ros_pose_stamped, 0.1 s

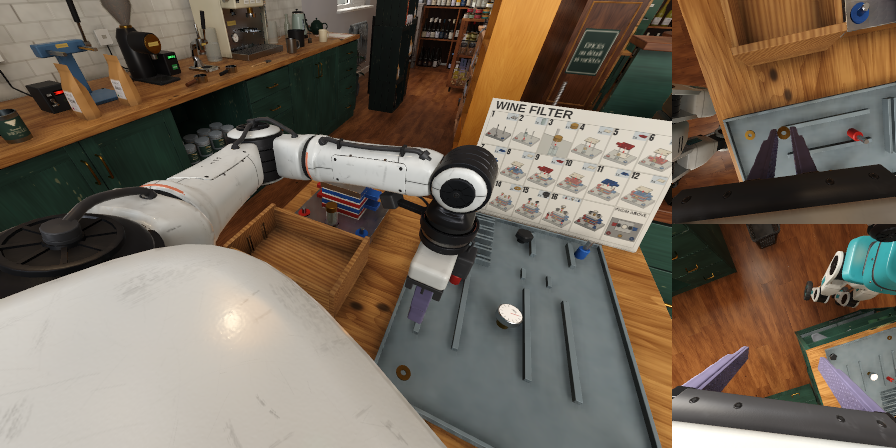R 360 -420 419, 0 0 -100, 0 100 0, 128. L 392 199 78, 0 -1 -100, 92 40 -1, 23. Base. Head 54 41. Camera 119 68 505, 44 61 -66, 81 -59 0
right_pose: {position: {x: 0.3602, y: -0.4204, z: 0.4194}, orientation: {x: 0.001, y: 1.000, z: 0.001, w: 0.000}}
right_gripper: {position: 0.1280}
left_pose: {position: {x: 0.3925, y: 0.1992, z: 0.0781}, orientation: {x: 0.549, y: 0.836, z: -0.004, w: 0.000}}
left_gripper: {position: 0.0228}
base: {forward: 0.0000, left: 0.0000, turn_left: 0.000}
head: {pan: 0.943, tilt: 0.721}

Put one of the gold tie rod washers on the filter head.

right_pose: {position: {x: 0.3604, y: -0.4202, z: 0.4191}, orientation: {x: 0.001, y: 1.000, z: 0.000, w: 0.000}}
left_pose: {position: {x: 0.4078, y: 0.2562, z: 0.0940}, orientation: {x: 0.549, y: 0.836, z: -0.001, w: -0.002}}
left_gripper: {position: 0.0169}
base: {forward: 0.0000, left: -0.0001, turn_left: 0.000}
